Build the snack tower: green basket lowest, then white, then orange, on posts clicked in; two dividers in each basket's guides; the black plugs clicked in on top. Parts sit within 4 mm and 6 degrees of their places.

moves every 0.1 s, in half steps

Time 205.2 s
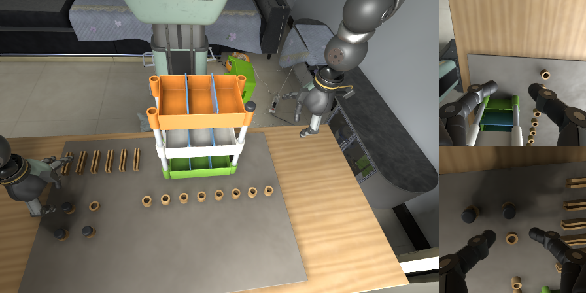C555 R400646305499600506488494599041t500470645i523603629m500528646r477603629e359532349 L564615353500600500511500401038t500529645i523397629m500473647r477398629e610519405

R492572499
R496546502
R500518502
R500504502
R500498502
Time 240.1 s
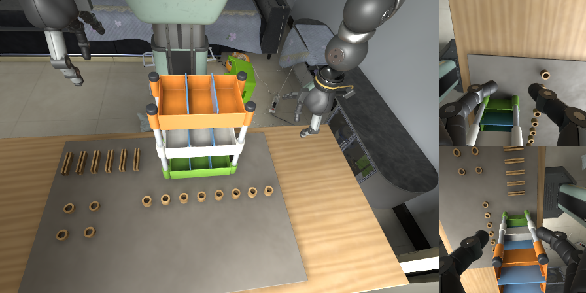C555 R434569344500600500488500599059t500460645i523600631m500537647r477602629e365482371 L564615353500600500511500401038t500529645i523397629m500473647r477398629e610519405

hold
hold
hold
hold
hold
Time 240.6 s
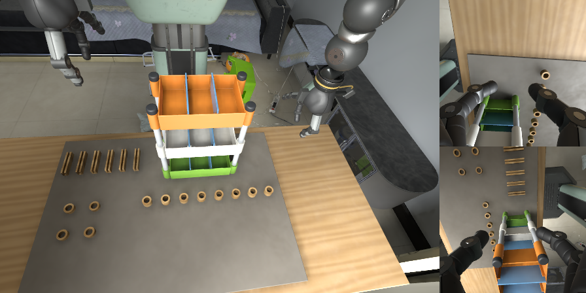C555 R434569344500600500488500599059t500460645i523600631m500537647r477602629e365482371 L564615353500600500511500401038t500529645i523397629m500473647r477398629e610519405

hold
hold
hold
hold
hold
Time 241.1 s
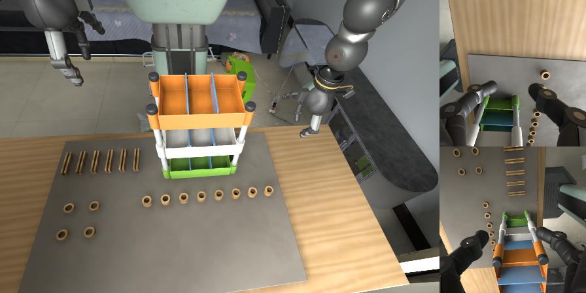C555 R434569344500600500488500599059t500460645i523600631m500537647r477602629e365482371 L564615353500600500511500401038t500529645i523397629m500473647r477398629e610519405

done
